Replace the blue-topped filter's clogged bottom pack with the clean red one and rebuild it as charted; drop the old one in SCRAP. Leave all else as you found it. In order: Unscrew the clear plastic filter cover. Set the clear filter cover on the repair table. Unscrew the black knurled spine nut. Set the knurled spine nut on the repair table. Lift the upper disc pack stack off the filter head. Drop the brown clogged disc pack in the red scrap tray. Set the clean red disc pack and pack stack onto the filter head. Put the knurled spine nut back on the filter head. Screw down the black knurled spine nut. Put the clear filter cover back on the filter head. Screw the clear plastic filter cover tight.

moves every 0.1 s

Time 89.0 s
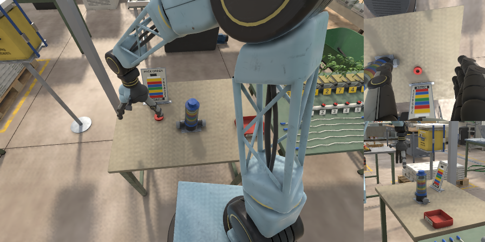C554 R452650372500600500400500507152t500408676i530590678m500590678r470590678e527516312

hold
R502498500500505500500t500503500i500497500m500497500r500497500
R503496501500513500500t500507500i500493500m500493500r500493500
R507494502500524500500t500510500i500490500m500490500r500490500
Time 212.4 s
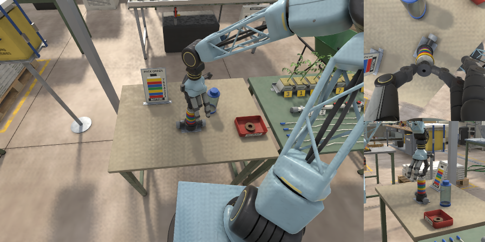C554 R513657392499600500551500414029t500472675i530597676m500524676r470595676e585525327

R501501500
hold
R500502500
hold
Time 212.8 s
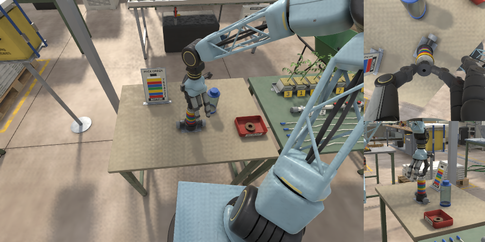C554 R513657392499600500551500414029t500472675i530597676m500525677r470595676e585525327

R500502499
hold
R500502499
hold
R501502498
hold
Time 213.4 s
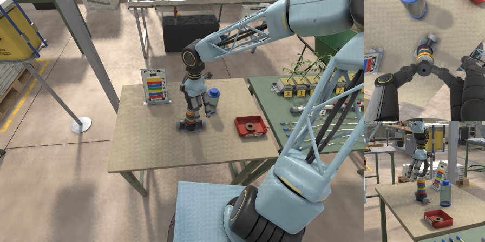C554 R513657391499600500551500414029t500472675i530597676m500524677r470595676e585524326

R502502499
R502502500
hold
R501502501
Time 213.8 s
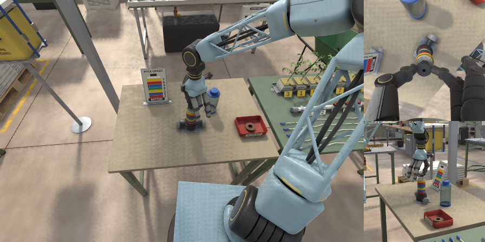C554 R513657391499600500551500414029t500472675i530597676m500525677r470595676e585524326

hold
R501502501
R500502501
R500503500
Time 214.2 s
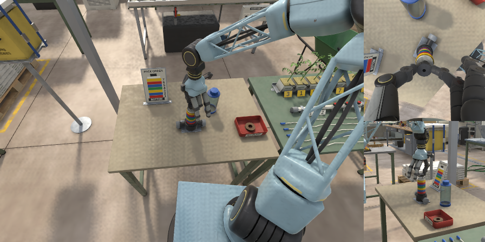C554 R513657392499600500551500414029t500472675i530597676m500525677r470595676e585525327

R500503499
R500504499
R500506499
R501507499
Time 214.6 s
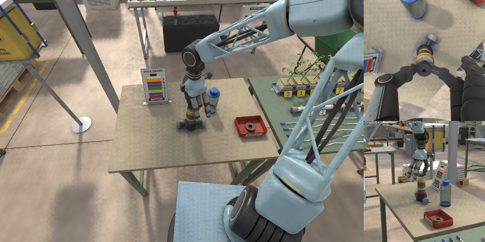C554 R513657392499600500551500414029t500472675i530597676m500524677r470595676e585525327

R501508499
hold
hold
R501504501
